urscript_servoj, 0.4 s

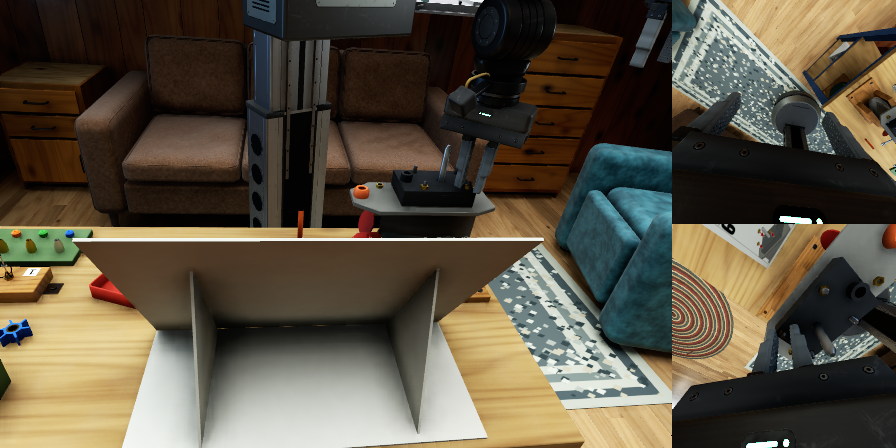R joints 101 12 -114 83 -70 13 49, 577 -128 211, 0 0 -100, -93 -37 0, 17. L joints 123 22 -129 78 -71 35 141, 608 281 368, 0 0 -100, 0 -100 0, 110. Torso joints 813. Base. Camera 899 -651 484, -64 55 -54, 60 79 8
servoj([1.7665, 0.2144, -1.9842, 1.4471, -1.2221, 0.2326, 0.8557]) # right
rq_move(215) # right
servoj([2.1479, 0.3863, -2.2598, 1.3604, -1.2478, 0.6100, 2.4581]) # left
rq_move(0) # left
set_torso([0.813])
set_base([0.000, 0.000, 0.0000])

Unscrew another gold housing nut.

servoj([1.7576, 0.2151, -1.9657, 1.4431, -1.2418, 0.2213, 1.8409]) # right
set_base([0.000, 0.000, 0.0001])
